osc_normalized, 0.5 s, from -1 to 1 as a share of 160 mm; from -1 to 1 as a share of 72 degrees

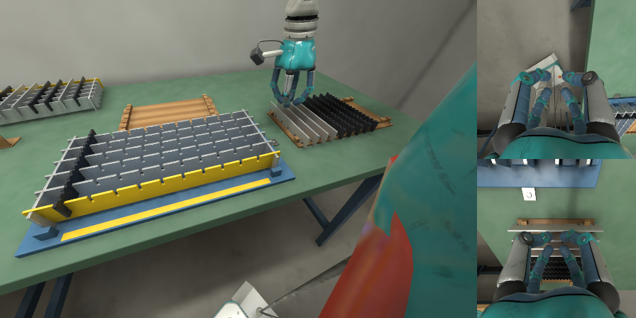R 338 -427 84, -3 -6 -100, 34 -94 5, 19, tips 0 -17 123, 16 0 123, 0 16 123, -16 0 123. L 380 373 165, 0 0 -100, 97 24 0, 27, tips 0 20 123, 20 0 123, 0 -20 123, -20 0 123. Base. Head -44 44. Camera 135 -57 270, 52 -50 -69, -70 -72 0

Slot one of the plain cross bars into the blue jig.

[-0.026, -0.005, -0.261, 0.000, 0.000, 0.000, 0.69, 0.000, 0.000, 0.000, 0.000, 0.000, 0.000, 0.000, 0.000, 0.000, 0.000, 0.000, 0.000, 0.000, 0.000, 0.000, 0.000, 0.000, 0.000, 0.56, 0.000, 0.000, 0.000, 0.000, 0.000, 0.000, 0.000, 0.000, 0.000, 0.000, 0.000, 0.000, 0.000, 0.000, 0.000, 0.000, 0.000]
